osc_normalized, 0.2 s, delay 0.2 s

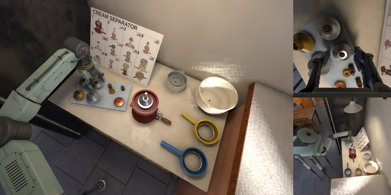R 650 418 51, 0 0 -100, 100 0 0, 69. Base. Camera 473 -26 690, 38 23 -90, 58 -81 4

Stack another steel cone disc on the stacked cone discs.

[0.000, 0.000, 0.000, 0.000, 0.000, 0.000, -0.15, 0.000, 0.000, 0.000]
